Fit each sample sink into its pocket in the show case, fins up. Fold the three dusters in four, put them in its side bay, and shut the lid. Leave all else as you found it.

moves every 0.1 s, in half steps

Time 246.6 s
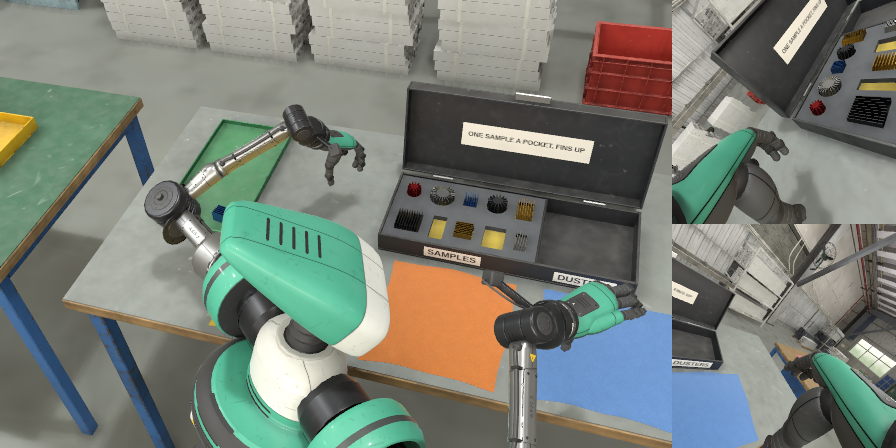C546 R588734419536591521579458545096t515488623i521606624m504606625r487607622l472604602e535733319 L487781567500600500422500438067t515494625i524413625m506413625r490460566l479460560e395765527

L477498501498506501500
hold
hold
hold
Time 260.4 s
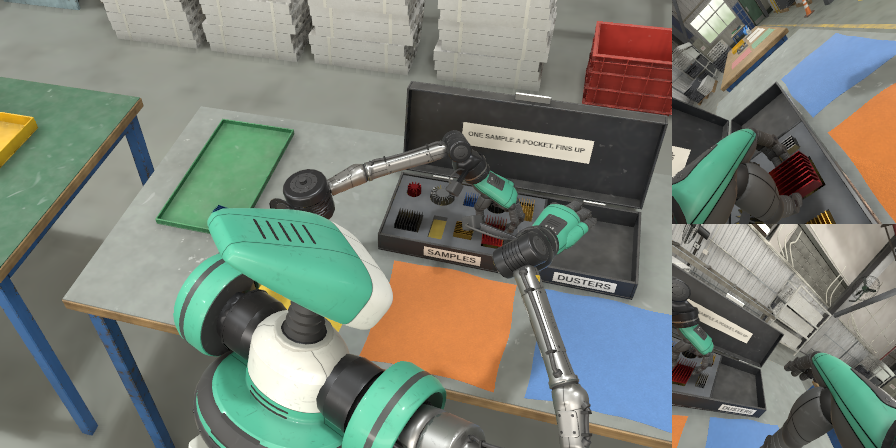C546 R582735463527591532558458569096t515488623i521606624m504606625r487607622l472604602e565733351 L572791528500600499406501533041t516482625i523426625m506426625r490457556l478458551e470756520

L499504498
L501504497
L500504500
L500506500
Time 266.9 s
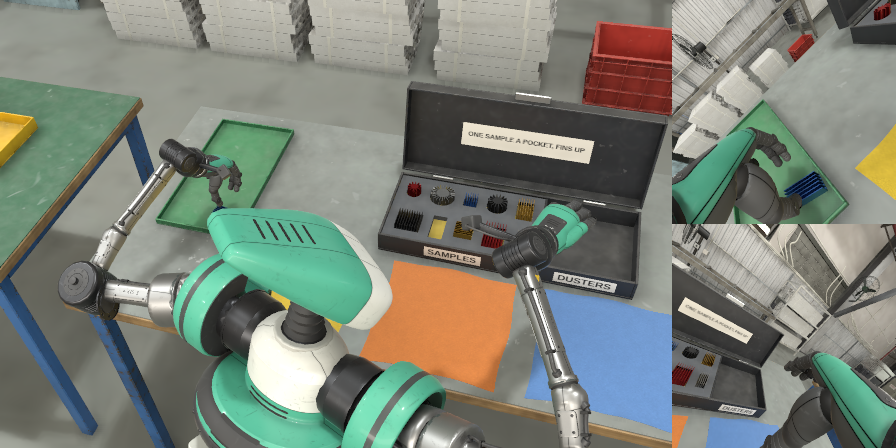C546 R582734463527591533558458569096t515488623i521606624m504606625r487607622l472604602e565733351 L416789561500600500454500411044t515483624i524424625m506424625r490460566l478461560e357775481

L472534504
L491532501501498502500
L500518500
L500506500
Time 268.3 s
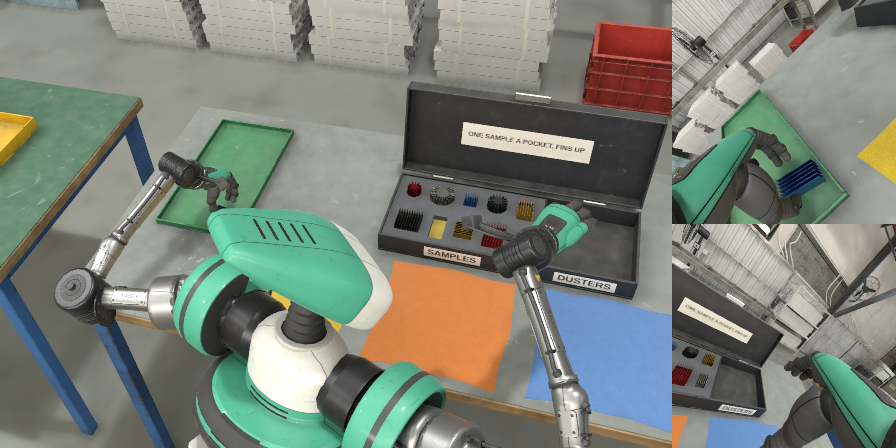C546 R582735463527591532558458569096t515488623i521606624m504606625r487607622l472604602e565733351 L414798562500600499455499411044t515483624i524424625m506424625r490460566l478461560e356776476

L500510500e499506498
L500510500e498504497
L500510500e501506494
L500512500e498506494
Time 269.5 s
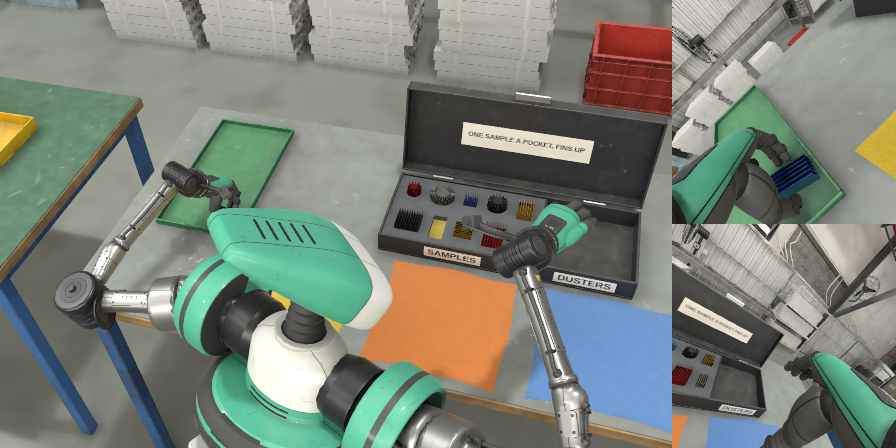C546 R582735463527591532558458569096t515488623i521606624m504606625r487607622l472604602e565733351 L414805562500600499455499411044t515483624i524424625m506424625r490460566l478461560e356777474

hold
Lt500496500i500504500m500504500
Lt500495500i500505500m500505500
Li500505500m500505500
Lt500497500i500505500m500505500
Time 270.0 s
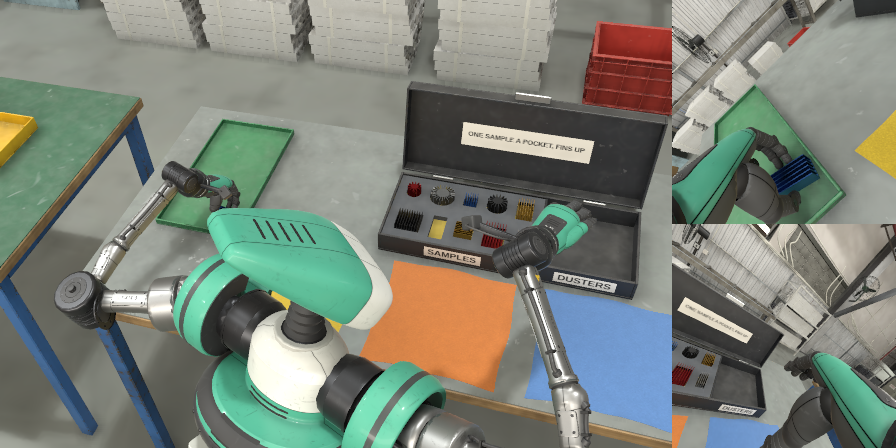C546 R582735463527591532558458569096t515488623i521606624m504606625r487607622l472604602e565733351 L414805562500600499455499411035t515479624i524429625m506428625r490460566l478461560e356777474

Lt500497500i500505500m500505500
Lt500497500i500505500m500505500
Lt500497500i500505500m500505500
Lt500501500i500503500m500505500
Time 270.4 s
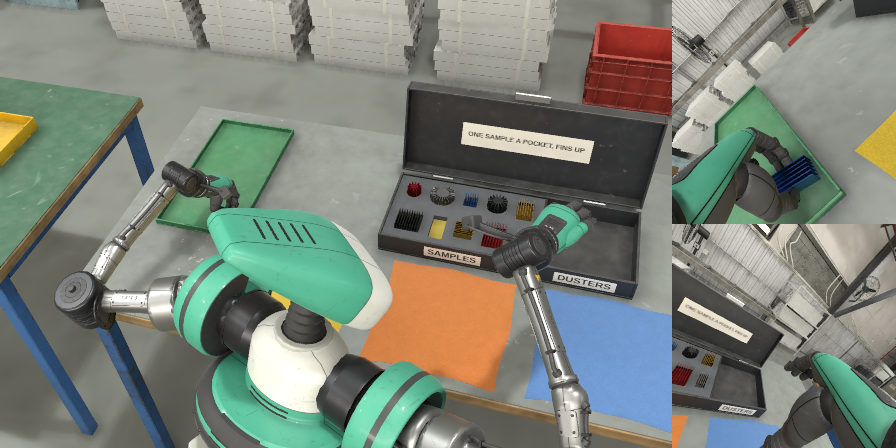C546 R582735463527591532558458569096t515488623i521606624m504606625r487607622l472604602e565733351 L414804562500600499455499411028t515477624i524434626m506434626r490460566l478461560e356777474

Lt500495499m500502499l501500499
Lt501488498i499504499m500503498r500500497l501500497
Lt501481496i499507498m500506497
Lt501483496r500500497l501500497
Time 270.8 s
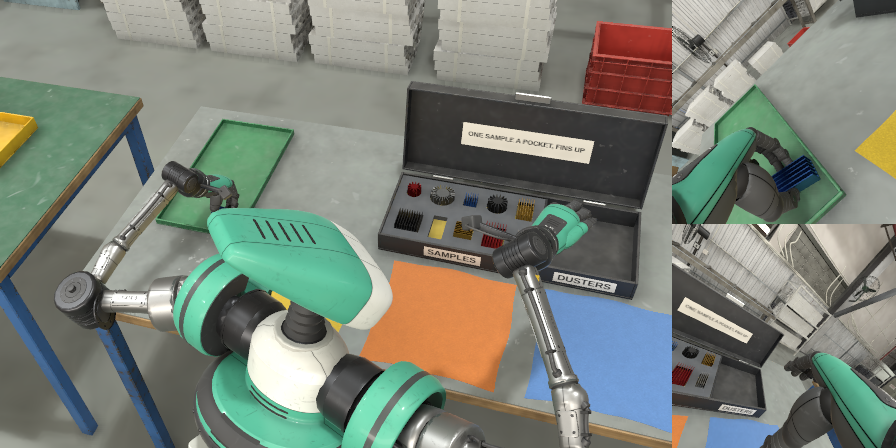C546 R582735463527591532558458569096t515488623i521606624m504606625r487607622l472604602e565733351 L414805562500600499455499411026t515475624i524435626m506435625r490460564l479461558e356777474

Lt501482496i499510497m499509497r500500497l501500497
Lr500500497
Lr500500497l500500498
Lr500500497l500500498
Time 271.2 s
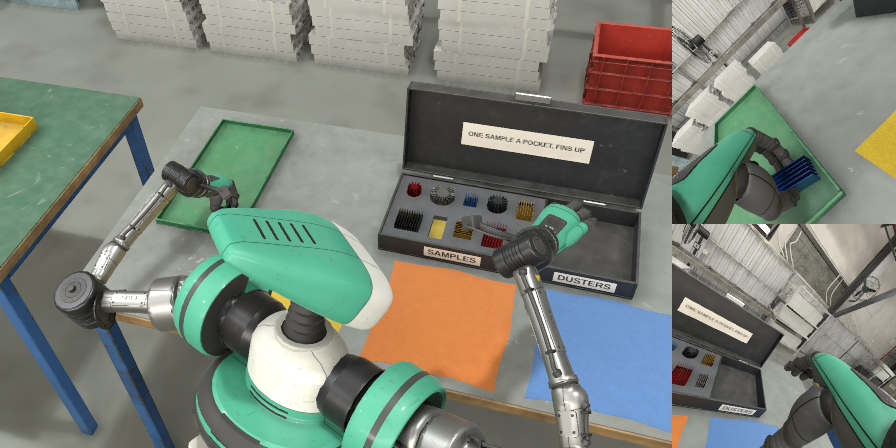C546 R582735463527591532558458569096t515488623i521606624m504606625r487607622l472604602e565733351 L414804562500600499455499411025t515475624i524435626m506435625r490460560l479461554e356777474

hold
L499494498r500499498l500499498
L499476498
L502454499500502500500
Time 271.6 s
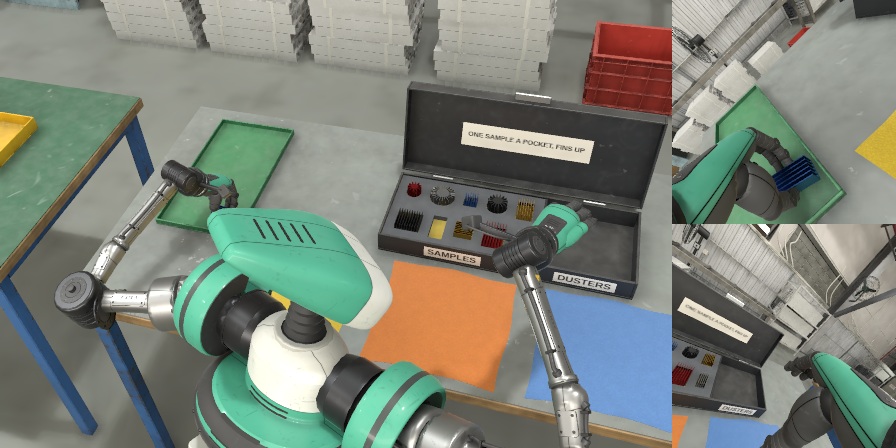C546 R582735463527591532558458569096t515488623i521606624m504606625r487607622l472604602e565733351 L414803562500600499455499411025t515475624i524436626m506435625r491459558l479460552e356777475

L507430500t502482495r499499499l500499499
L518422498500504500500e506494534
L536434493500510500500
L557452489500518500500r500498499l500499499
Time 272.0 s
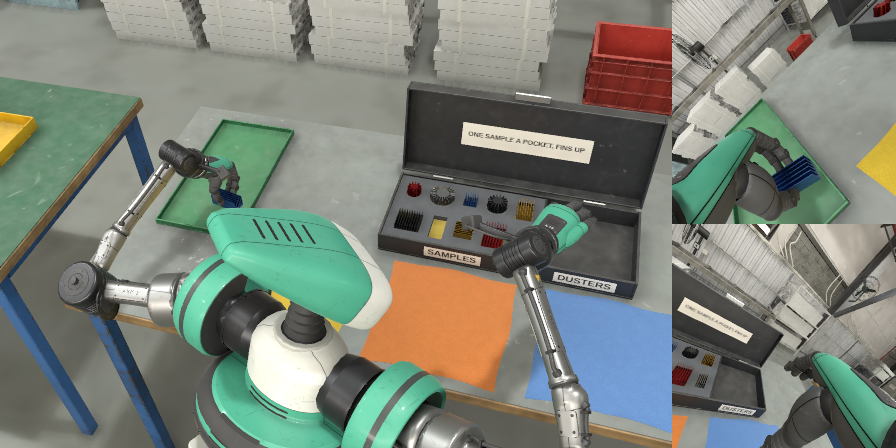C546 R582734463527591532558458569096t515488623i521606624m504606625r487607622l472604602e565732351 L418788561500600499451500413025t515475624i524435626m506435625r490459557l478459551e357775481

L577468485500522500500
L587478483500524500500
L590482484502526499500
L592482483502528499500e522482555
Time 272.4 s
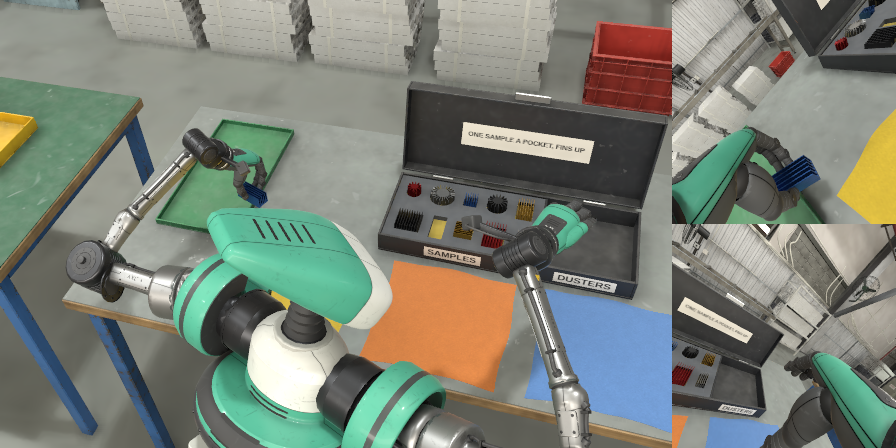C546 R582735463527591532558458569096t515488623i521606624m504606625r487607622l472604602e565732351 L435783558500600500436500423025t515475624i524435626m506435625r490457556l478458550e360770492

L592482483500528500500e529482558
L592486483500528500500
L593490484500528500500
L591494485501530497500
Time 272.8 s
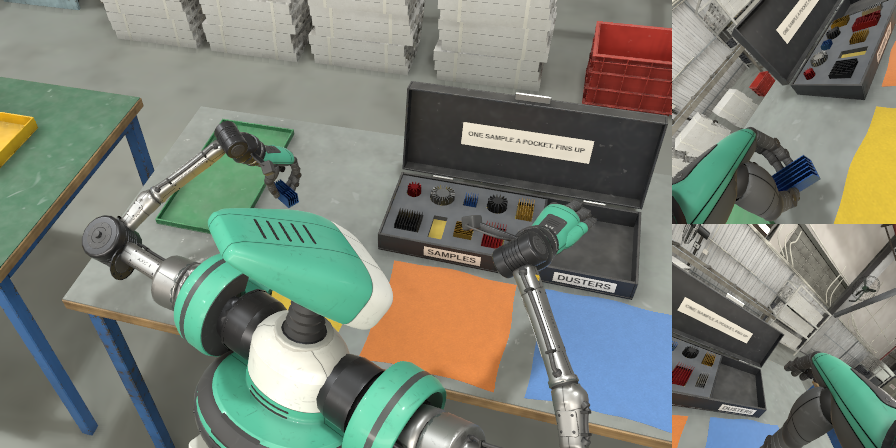C546 R582735463527591532558458569096t515488623i521606624m504606625r487607622l472604602e565733351 L455780554499600500422499438025t515475624i524435626m506435625r490457556l478458550e368765505

L591496485501532497500
L593498484500532500500
L594498486500532500500
L594498486500532500500
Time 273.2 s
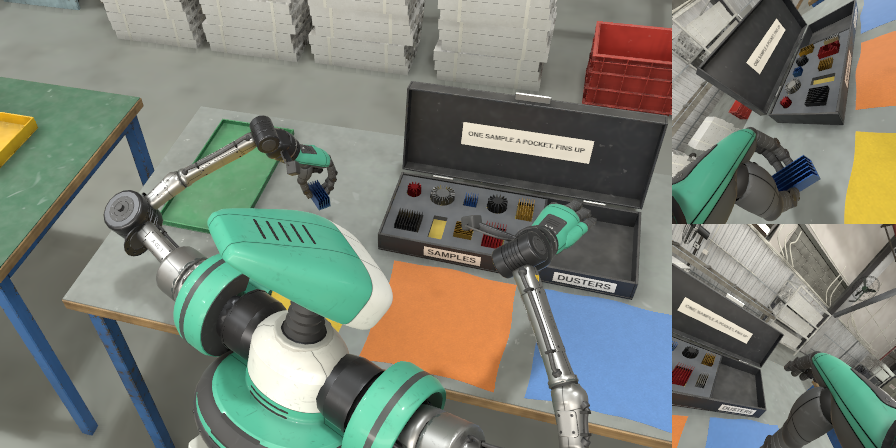C546 R582734463527591532558458569096t515488623i521606624m504606625r487607622l472604602e565733351 L476779551499600500409499459025t515475624i524435626m506435625r490457556l478458550e379759516

L591498485501532497500e560472547
L591498485501532497500e564472542
L591498485502532499500e571474539
L593502484500530500500e576480536
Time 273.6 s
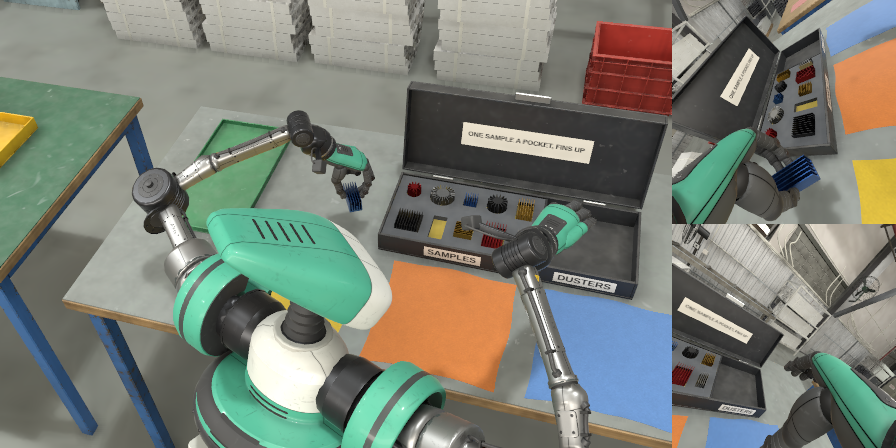C546 R582735463527591532558458569096t515488623i521606624m504606625r487607622l472604602e565733351 L496779548499600500402499482025t515475624i524435626m506435625r490457556l478458550e394753526

L592498483499530498500
L592498480499530498500
L590500476501528497500
L590502476501526497500
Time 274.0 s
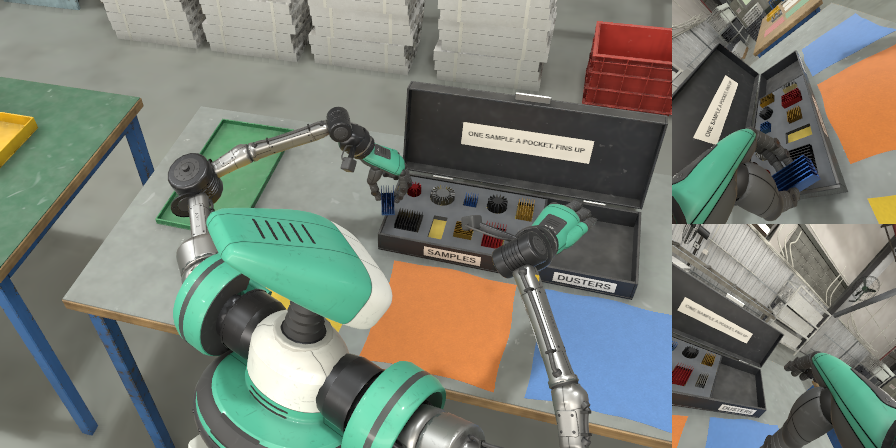C546 R582735463527591532558458569096t515488623i521606624m504606625r487607622l472604602e565732351 L516779543500600500400500504025t515475624i524435626m506435625r490457556l478458550e412751532

L590502476499526498500e589492511
L590500476499528498500e592490504
L585504477501526497500
L575512479501522497500
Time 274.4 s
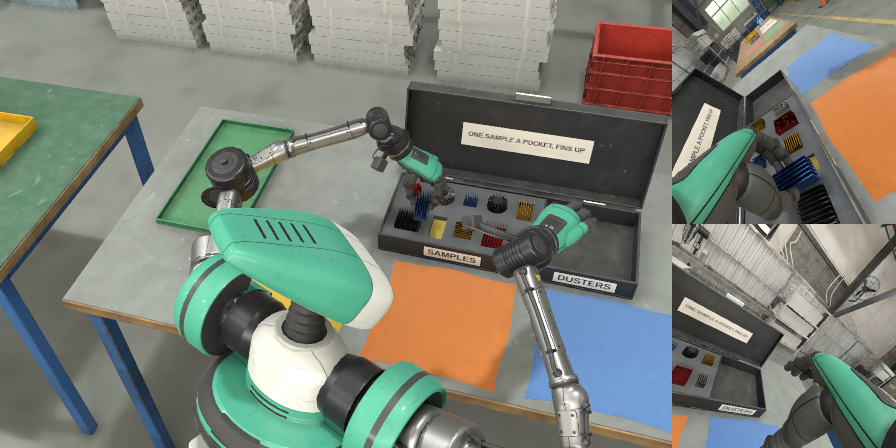C546 R582734463527591532558458569096t515488623i521606624m504606625r487607622l472604602e565732351 L535780538500600499403501524025t515475624i524435626m506435625r490457556l478458550e432749533

L546534486500514500500
L520544494500506500500
L504542499
L500530500501500497500
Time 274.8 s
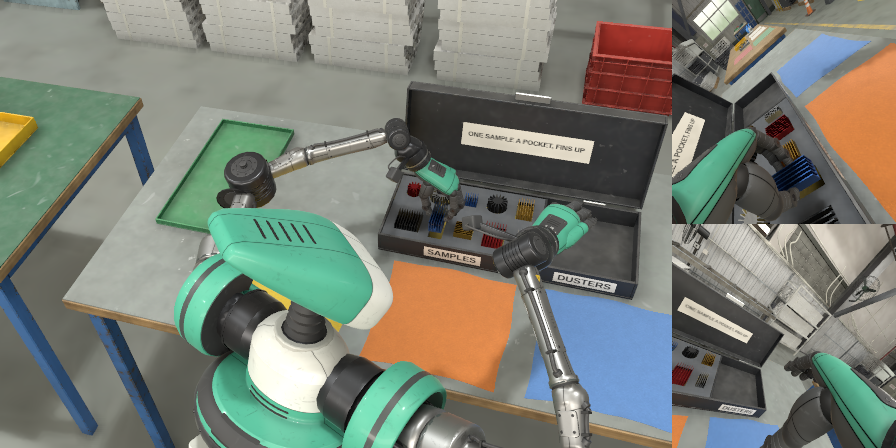C546 R582735463527591532558458569096t515488623i521606624m504606625r487607622l472604602e565733351 L542787536500600499405500531025t515475624i524435626m506435625r490457556l478458550e438753533

L499516498
hold
hold
hold
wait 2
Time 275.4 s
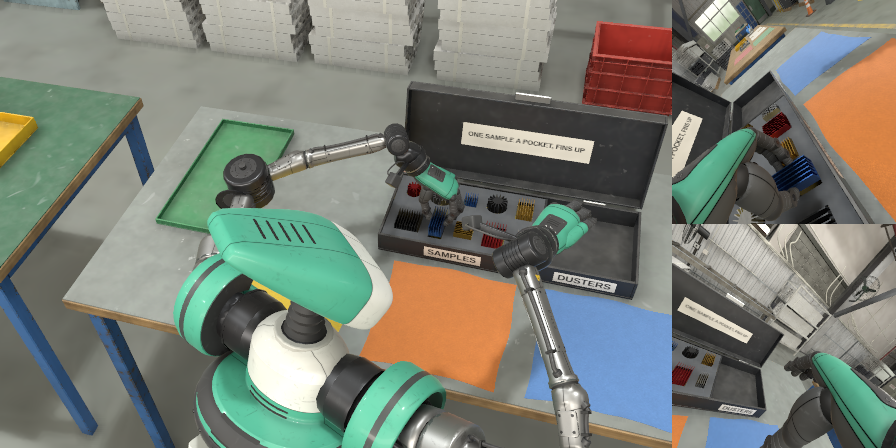C546 R582735463527591532558458569096t515488623i521606624m504606625r487607622l472604602e565733351 L542791536501600499405501531025t515475624i524435626m506435625r490457556l478458550e438755533

L499500503
L500502507
L500506507497498499500
L499506503
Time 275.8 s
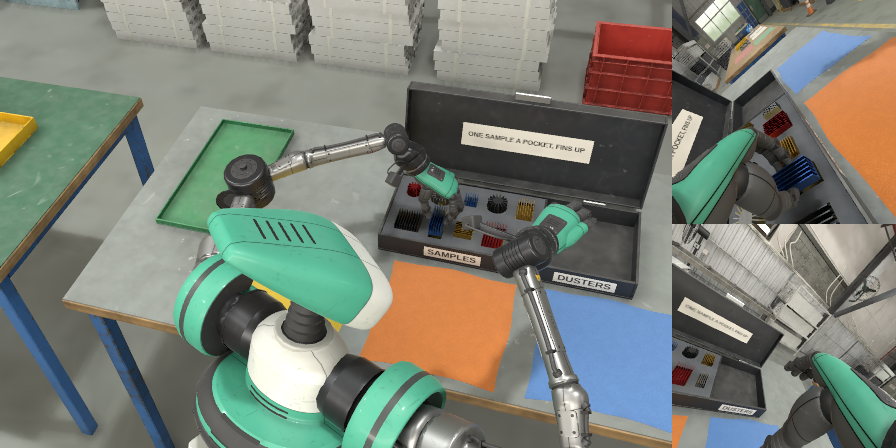C546 R582735463527591532558458569096t515488623i521606624m504606625r487607622l472604602e565733351 L542791538501600498405502530025t515475624i524435626m506435625r490457556l478458550e438755533

L498506501500500500500
L499504498
L499506498e497494499
L500506500
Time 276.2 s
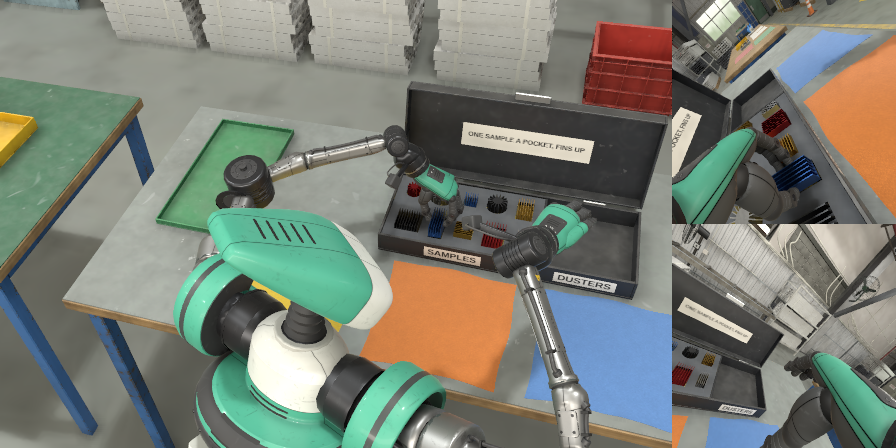C546 R582735463527591532558458569096t515488623i521606624m504606625r487607622l472604602e565732351 L542793537501600498405502530025t515475624i524435626m506435625r490457556l478458550e438755533

L500506500
L500506500
L500506500
L500506500
